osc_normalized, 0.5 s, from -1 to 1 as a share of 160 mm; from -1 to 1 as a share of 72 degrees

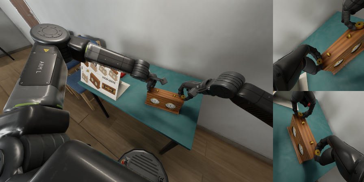R 487 -85 921, 0 -1 -100, 78 62 0, 17, tips 15 31 124, 24 63 125, 7 64 124, -10 43 56, -22 42 51. L 484 111 921, 0 0 -100, -98 18 0, 17, tips 14 -31 124, 24 -63 125, 6 -63 124, -10 -43 56, -22 -42 51. Base. Camera 98 31 1347, 59 27 -76, 39 -92 -3

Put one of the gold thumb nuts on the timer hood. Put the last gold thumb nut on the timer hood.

[0.002, 0.004, 0.004, 0.004, -0.003, -0.521, 0.95, 0.000, 0.000, 0.000, 0.000, 0.000, 0.000, 0.000, 0.000, 0.000, 0.000, 0.000, 0.000, 0.000, 0.000, 0.000, 0.003, 0.001, 0.002, 0.000, -0.003, -0.522, 0.96, 0.000, 0.000, 0.000, -0.004, -0.006, 0.003, 0.000, 0.000, 0.000, 0.000, 0.000, 0.000, 0.000, 0.000, 0.000, 0.000, 0.000, 0.000]
